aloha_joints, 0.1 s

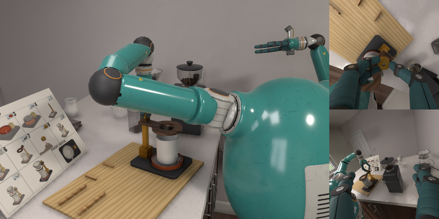R joints 47 52 23 114 -62 75 -89, 400 -195 392, 26 96 -7, 92 -27 -30, 126, tips 0 -75 146, 12 74 147, -12 74 147. L joints 103 118 -71 130 -61 98 25, 265 388 205, 0 0 -100, 98 -20 0, 17, tips 0 19 145, 12 -16 146, -12 -15 146. Torso joints 477. Base. Camera -678 617 579, 89 -29 -35, -31 -95 -1
[1.795, 2.065, -1.237, 2.266, -1.072, 1.711, 0.444, 0.14, 0.000, 0.019, 0.145, 0.012, -0.016, 0.146, -0.012, -0.015, 0.146, 0.819, 0.900, 0.395, 1.991, -1.090, 1.316, -1.551, 1.00, 0.000, -0.075, 0.146, 0.012, 0.074, 0.147, -0.012, 0.074, 0.147, 0.477, 0.000, 0.000, 0.000]

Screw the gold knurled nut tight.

[1.831, 2.064, -1.270, 2.265, -1.075, 1.716, 0.088, 0.02, 0.000, 0.005, 0.140, 0.012, -0.006, 0.142, -0.012, -0.007, 0.143, 0.820, 0.901, 0.396, 1.991, -1.089, 1.316, -1.551, 1.00, 0.000, -0.075, 0.146, 0.012, 0.074, 0.147, -0.012, 0.074, 0.147, 0.477, 0.000, 0.000, 0.000]
